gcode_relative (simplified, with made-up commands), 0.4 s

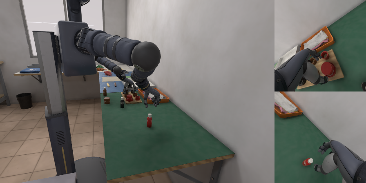R 390 -288 156, 0 0 -100, 99 -11 0, 44, tips 15 18 124, 23 76 125, 6 77 126, -10 40 66, -21 39 60. L 472 133 98, 0 -1 -100, -99 12 0, 68, tips 15 -5 125, 23 -88 126, 6 -88 126, -10 -40 66, -22 -39 59. Base. Camera -120 -930 522, 51 80 -33, 85 -53 3

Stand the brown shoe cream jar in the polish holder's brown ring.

T1 G91 G1 X0.0 Y0.0 Z0.0 A0.0 B0.0 C0.0 S44.1
T2 G91 G1 X0.2 Y-0.8 Z2.1 A0.0 B0.0 C0.0 S67.8
